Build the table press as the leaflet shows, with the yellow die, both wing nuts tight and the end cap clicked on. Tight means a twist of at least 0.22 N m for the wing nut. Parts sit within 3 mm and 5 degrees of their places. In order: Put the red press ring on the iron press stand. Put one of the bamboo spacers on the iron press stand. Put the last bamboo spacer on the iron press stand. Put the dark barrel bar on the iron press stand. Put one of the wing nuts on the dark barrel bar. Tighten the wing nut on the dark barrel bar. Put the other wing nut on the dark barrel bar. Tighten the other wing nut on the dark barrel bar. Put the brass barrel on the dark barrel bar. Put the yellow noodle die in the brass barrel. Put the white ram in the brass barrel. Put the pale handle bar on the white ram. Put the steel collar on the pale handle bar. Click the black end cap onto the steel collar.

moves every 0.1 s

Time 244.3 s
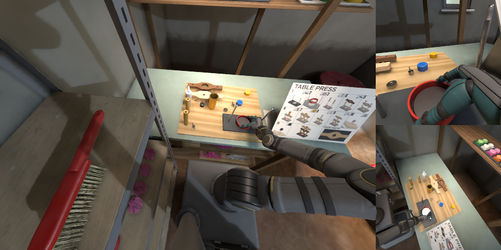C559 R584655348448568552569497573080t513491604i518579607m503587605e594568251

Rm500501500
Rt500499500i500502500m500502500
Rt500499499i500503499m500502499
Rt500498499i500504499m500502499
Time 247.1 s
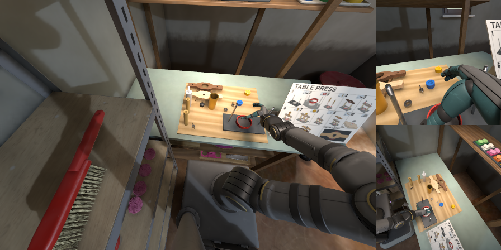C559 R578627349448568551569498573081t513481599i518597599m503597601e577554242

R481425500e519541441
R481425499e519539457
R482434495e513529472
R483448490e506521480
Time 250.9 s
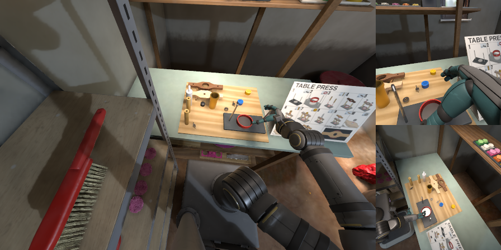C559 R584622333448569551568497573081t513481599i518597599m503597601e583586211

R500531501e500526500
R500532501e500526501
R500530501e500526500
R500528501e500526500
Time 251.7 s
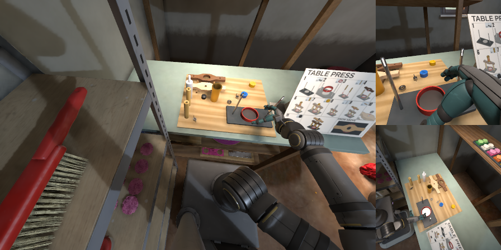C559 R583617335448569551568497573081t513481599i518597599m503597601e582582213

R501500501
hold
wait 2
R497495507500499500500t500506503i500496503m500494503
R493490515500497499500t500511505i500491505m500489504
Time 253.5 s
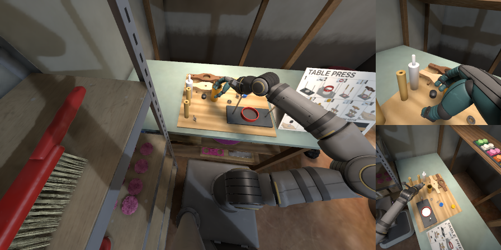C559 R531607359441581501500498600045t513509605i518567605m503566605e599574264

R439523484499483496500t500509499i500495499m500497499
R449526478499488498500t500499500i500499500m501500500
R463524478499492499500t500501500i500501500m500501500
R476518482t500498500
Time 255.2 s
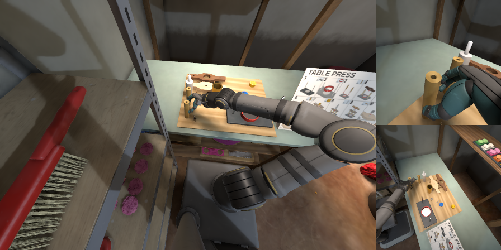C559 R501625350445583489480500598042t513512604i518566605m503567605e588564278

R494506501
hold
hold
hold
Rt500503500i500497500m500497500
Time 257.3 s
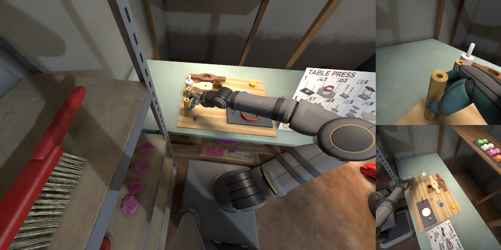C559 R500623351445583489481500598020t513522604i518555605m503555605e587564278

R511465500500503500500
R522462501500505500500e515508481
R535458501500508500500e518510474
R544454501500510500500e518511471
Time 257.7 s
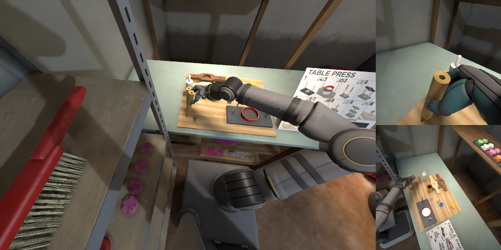C559 R506610351445583492486500599020t513522604i518554605m503554605e591566272

R552454501500512499500e515510468
R556456501500513499500
R560460501500513499500
R562464501499514499500
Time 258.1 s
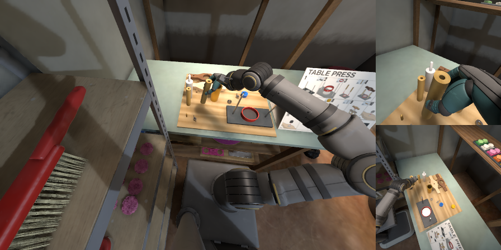C559 R524596352445583500500500600020t513522604i518554605m503554605e596569261

R565469501499515499500e506507473
R565471502500515499500e504506476
R566472502500515499500e502505480
R563474502500515499500e500502483
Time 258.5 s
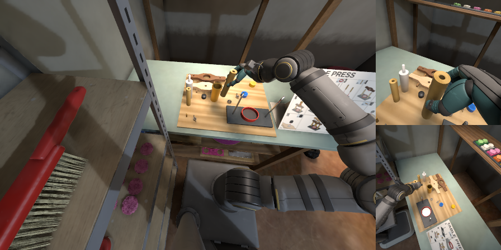C559 R545585352446584509517500598020t513522604i518554605m503554605e597571252

R555477501500513499500
R545482501500511499500
R531492501500507500500
R519501501500504500500
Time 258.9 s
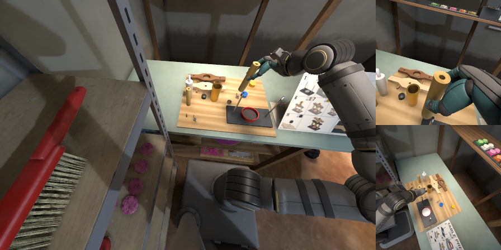C559 R562579353449584517530500595020t513522604i518554605m503554605e597571249

hold
R503503501
hold
hold
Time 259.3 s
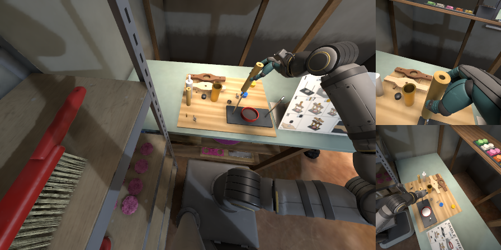C559 R564580353449584517532500595020t513522604i518554605m503554605e597572248

hold
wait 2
R500501501499500497500
R499503500498500495500
R499504500498500494500
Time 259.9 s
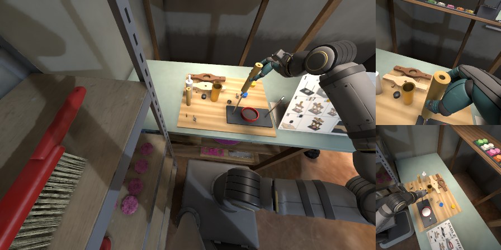C559 R564581353452586516532500595020t513522604i518554605m503554605e596571248

R499505500498500494500
R499506500
R500506501
R500506501
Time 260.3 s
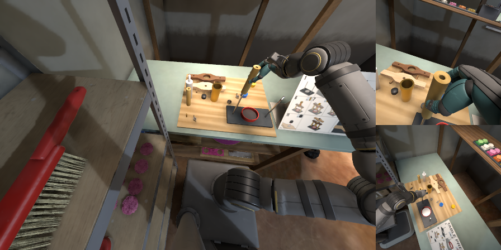C559 R564583353456588515532500595020t513522604i518554605m503554605e595569248

R500506501
R500506500
R500506500e502504499
Re502504500
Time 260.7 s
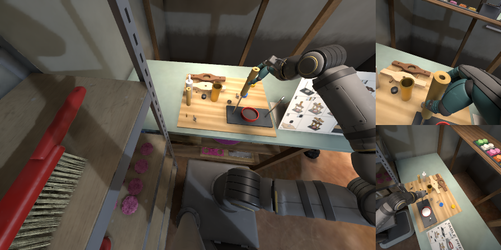C559 R564585352456588515532500595020t513522604i518554605m503554605e595570247

hold
hold
hold
R500505501
R500512501
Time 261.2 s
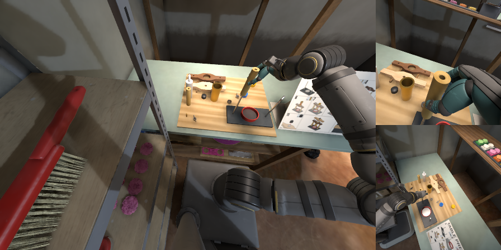C559 R564585353456588515532500595020t513522604i518554605m503554605e596570247

R501522501501500500500
R501531500
R501538500e505509492
R500541500e505509494
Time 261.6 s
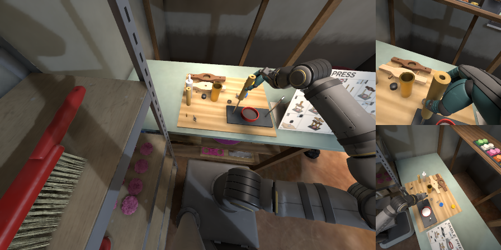C559 R564594353456588516532499595020t513522604i518554605m503554605e597572245

R500542500e504508495
R500543500e503506496
R500543500e502504497
R500542500e501503498
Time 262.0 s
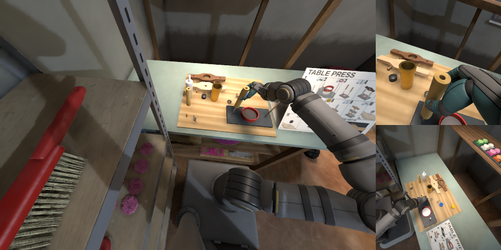C559 R564609353455588516531499595020t513522604i518554605m503554605e598575244

R500539500e501502500
R500533500e500501501
R500525500e500500501
R500518500e500499501
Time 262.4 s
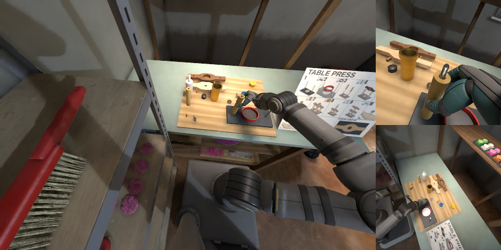C559 R564621352455588516531499595020t513522604i518554605m503554605e598575244

Re500499501
hold
hold
hold
Rt500508498i499495499m501497499
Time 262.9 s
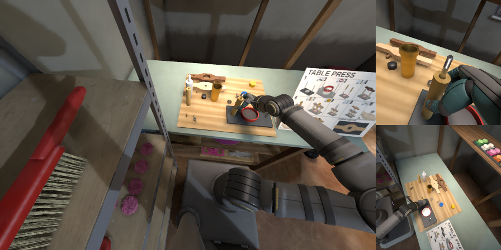C559 R564624352456588516532499595020t513522604i518554605m503554605e598575244

Rt500503500i500498500m500499500
Rt500499500i500501500m500501500
Rt500499500i500501500m500501500
Rt500498500i500502500m500502500
Rt500498500i500502500m500503500
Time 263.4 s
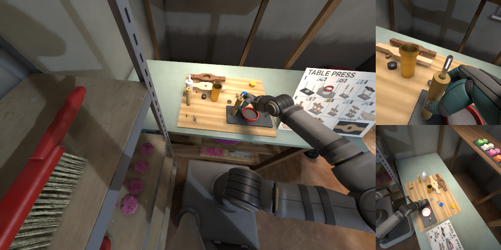C559 R564623352456588516531499595024t513520605i518557605m503556605e598575244

Rt500495500i500506500m500507500
Rt500492500i500509500m500510500
hold
hold
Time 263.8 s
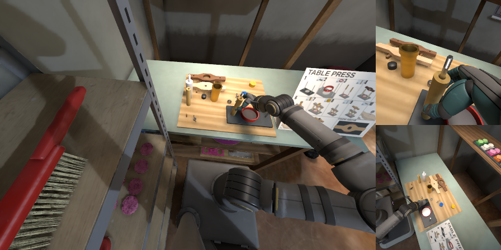C559 R564623352456588516531499595040t513513605i518565605m503566606e598575244

hold
Ri499501500
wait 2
R501500500
R506496497
R513491493
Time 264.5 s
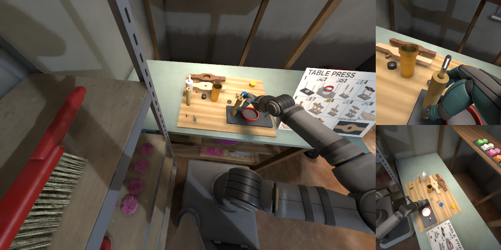C559 R565623352456588516531499595042t513512605i517566605m503567606e598575243

R519483490
R521474488
R516459491e501508489
R508447495e499500497
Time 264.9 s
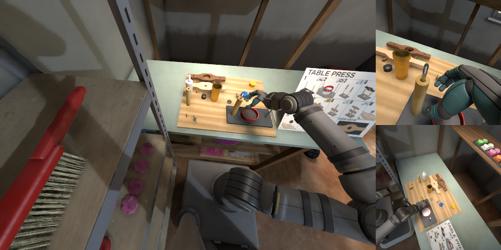C559 R571613348456588516532499595042t513512605i517566605m503567606e599579238

R497439500500502500500e496490505
R486440503500504501500
R469451508500507502500
R453466512501510503500
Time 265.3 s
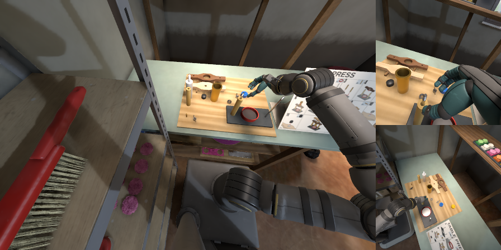C559 R565594350456588519537499593042t513512605i517566605m503567606e596573240

R440482515501513503500e468457514
R433493516501515503500e461455516
R429501517502516504500e454455519
R429507518502516504500e447457522
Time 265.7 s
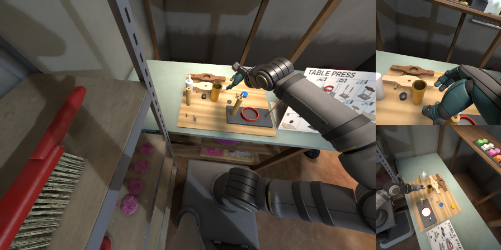C559 R543591355457586528553499585042t513512605i517566605m503567606e584558246

R430516517502515504500e443462524
R434526516501513503500
R440537514501510503500
R447546513501508503500
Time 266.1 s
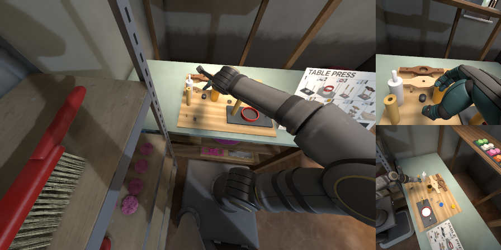C559 R521600361459584535564499577042t513512605i517566605m503567606e564546254

R454550512501506502500
R462548510501504502500
R472539507500503501500
R481527505
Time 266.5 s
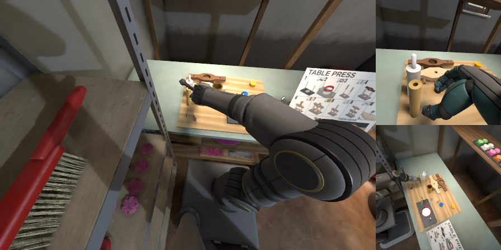C559 R509615364460583538568500573042t513512605i517566605m503567606e545543262

R490515503
hold
hold
R500500500
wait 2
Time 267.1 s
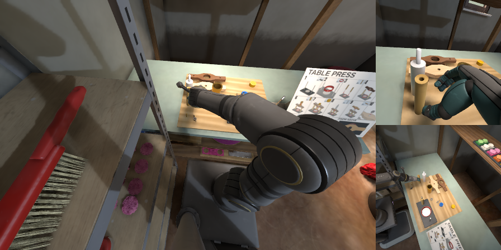C559 R507618364460583538568500573042t513512605i517566605m503567606e541543264

R498506506
R495513512501500501500
R493519518
R492521519
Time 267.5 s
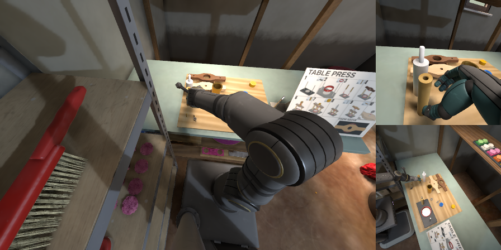C559 R505621367459583538568500573042t513512605i517566605m503567606e536544267

R493518518
R494515514
R497509509
hold
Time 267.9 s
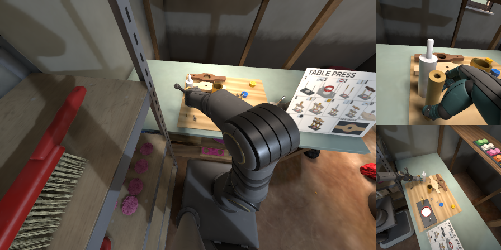C559 R503627372459583538568500573042t513512605i517566605m503567606e528546272

hold
hold
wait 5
Rt500505500i500495500m501495500
hold
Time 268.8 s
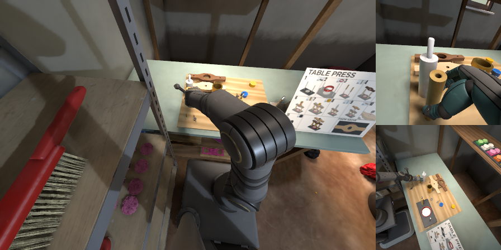C559 R503627373459583539568500573038t513514605i517564605m503565606e528547272

Rt500505500i500495500m500494500
Rt500505500i500495500m500494500
Rt500505500i500495500m500494500
Ri500495500m500494500
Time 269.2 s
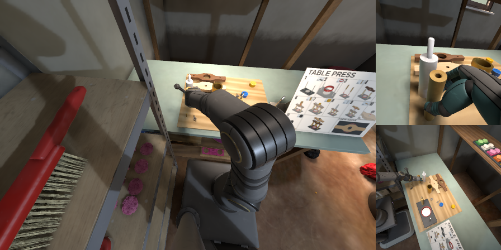C559 R503627373459583539568500573026t513519605i517558605m504557606e528547272

Rt499505500i500495500m500494500
Rt499505500i500495500m500494500
Rt499500500i500495500m500499500
Rt500503499i500499500m500498499
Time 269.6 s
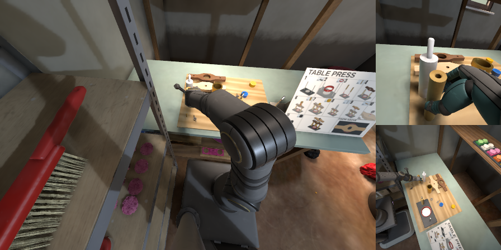C559 R503627373459583539568500573022t513520605i517554606m503554606e528547272

Rt500508498i500497499m500497498
Rt501513497i500495498m500496498
R501495500t501514497i500493498
R501487500m500495499
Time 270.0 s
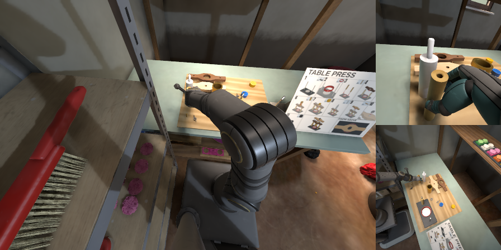C559 R503626373459583538568500573020t513522605i518554605m503554605e528546272

R501478500
R502470500m500494498
R508464498500501500500
R520460495500503500500
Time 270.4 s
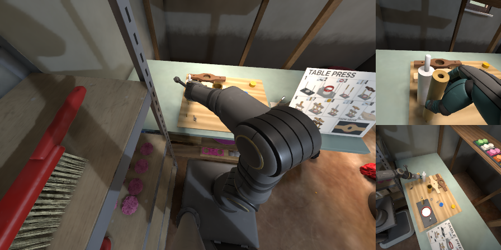C559 R504616372459583539569500572020t513522605i518554605m503554606e533545269

R532456492500505500500
R542451489500507500500
R547448488499508500500
R550446487499509500500e543501475
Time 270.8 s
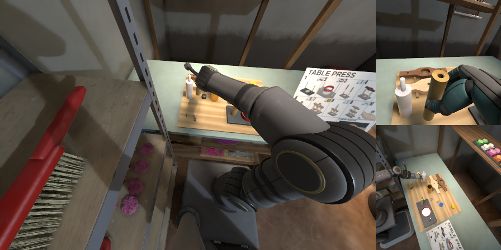C559 R518600369463583542574500567020t513522605i518554605m503554606e546543262

R553448487499509500500e541504476
R556453486499510500500e538506477
R562461485500511500500e533508477
R566470484500512500500e529509476
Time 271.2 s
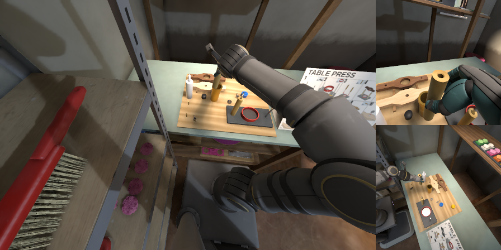C559 R537585364467583546582500558020t513522605i518554605m503554606e559545253

R569479483500512499500e525510476
R571487482499513499500e521510477
R572493482499513499500e517510478
R573496482499513500500e513510479
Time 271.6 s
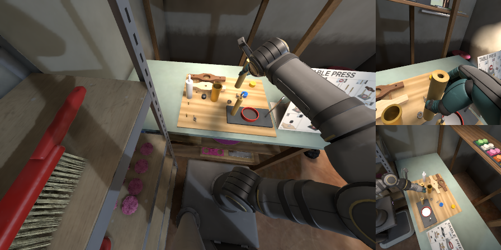C559 R561580358475583549589500545020t513522605i518554605m503554606e567548246

R573497482499513500500e510509481
R573497482499513500500e508508483
R572497482500513499500e506506486
R572496482500513499500e504505489
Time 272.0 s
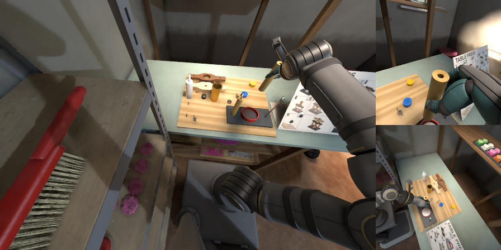C559 R585579352482583552595501532020t513522605i518554605m503554606e570551240

R568497483499512499500e503504493
R561497485499511500500e502503497
R547501488499508500500e502501499
R530506493500506500500e501500499
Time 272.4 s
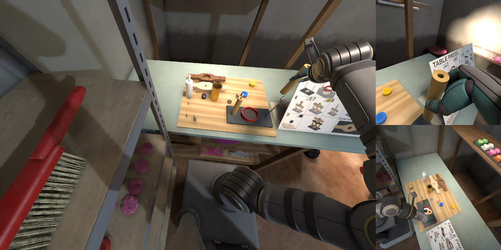C559 R605579347488584553598501521020t513522605i518554605m503554606e571552238

R516508497
R507506499
hold
hold
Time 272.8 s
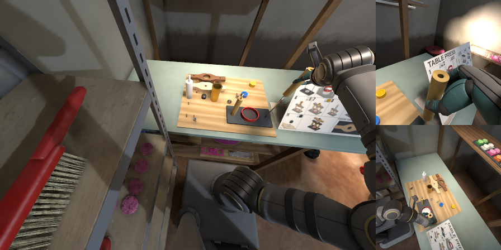C559 R608581346489584554598501518020t513522605i518554605m503554606e571552238

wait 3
R500500501
R500500502
hold
hold
Rt500512497i499493498m501494498
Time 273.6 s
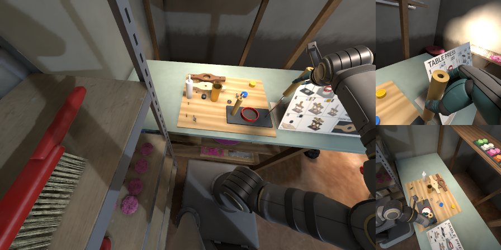C559 R608581346489584554598501518020t513522605i518554605m503554606e571552238

hold
hold
R499502502499500498500
R499503503498500496500
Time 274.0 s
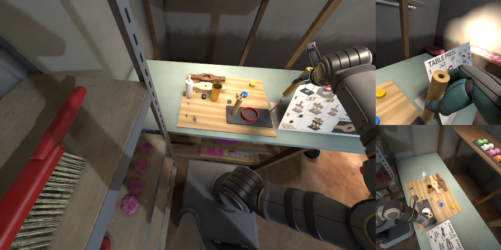C559 R607581346490584553598500518020t513522605i517554605m504554606e571552238

R499505503
R500505502
R500505501
R500505501
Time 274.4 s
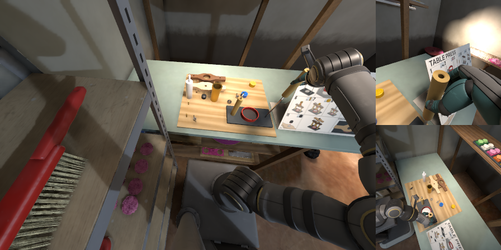C559 R607583347492585552598497519020t513522605i517554605m504554606e570551239

R500505501
R500505501
R500505500
R500505500
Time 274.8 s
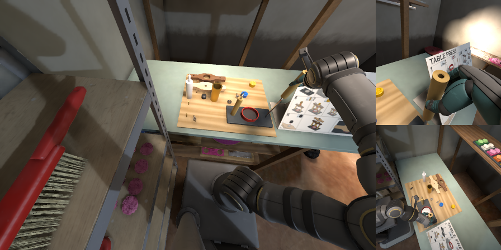C559 R607585347492585552598498518020t513522605i517554605m504554606e570551239

hold
hold
hold
hold
R501505501499500500500
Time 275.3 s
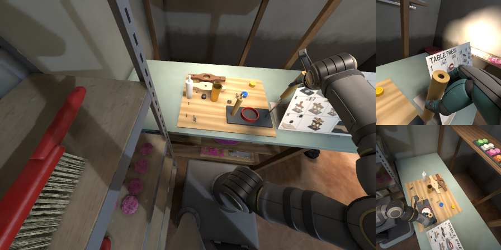C559 R607585347492585552598497518020t513522605i517554605m504554606e570551239

R501511502498500500500
R501522502
R501531501e499499503
R501538500e498499503
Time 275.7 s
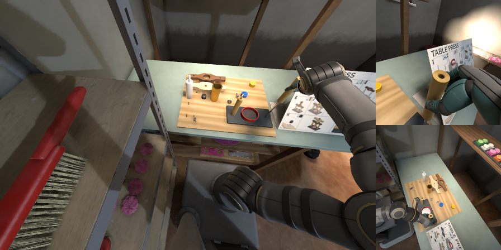C559 R608593347492586551598498518020t513522605i517554605m504554606e569551240

R500542500e496497506
R500543501e493495509
R500543501
R500543500
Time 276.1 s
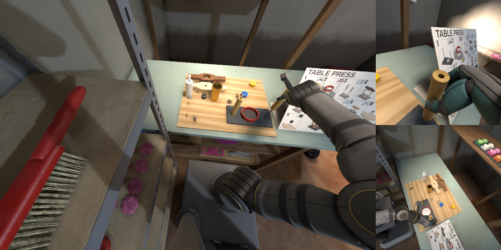C559 R608607347492586551598498519020t513522605i517554605m504554606e567549242

R500543500
R501539500
R500534501e480490529
R500526500
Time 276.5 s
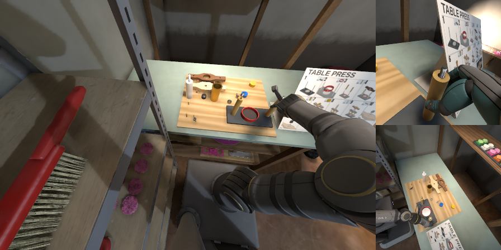C559 R608620347492586551598498519020t513522605i517554605m504554606e560545251

R501518500
R501510500
hold
hold
